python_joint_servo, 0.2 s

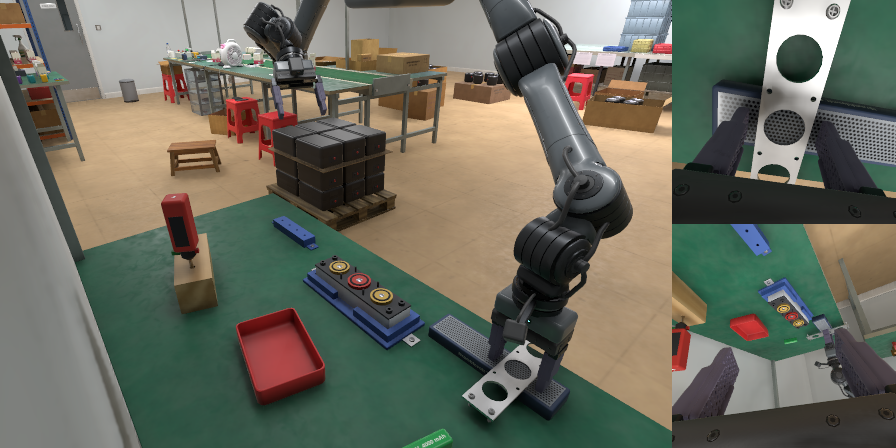R joints 18 22 -43 125 -77 -42 61, 303 53 312, 11 64 -76, -98 17 0, 94. L joints 2 42 30 32 -52 -45 -167, 244 697 35, 0 0 -100, 17 -98 0, 66. Torso joints 643. Base. Camera 686 949 515, -41 -78 -47, -88 47 -2
right.servo_j([0.310, 0.390, -0.757, 2.175, -1.350, -0.729, 1.072])
right.gripper.move(0.094)
left.servo_j([0.039, 0.729, 0.527, 0.560, -0.909, -0.792, -2.914])
left.gripper.move(0.066)
torso.move(0.643)
base.move(0.000, 0.000, 0.000)

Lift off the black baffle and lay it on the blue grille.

left.servo_j([0.039, 0.729, 0.527, 0.559, -0.910, -0.792, -2.914])
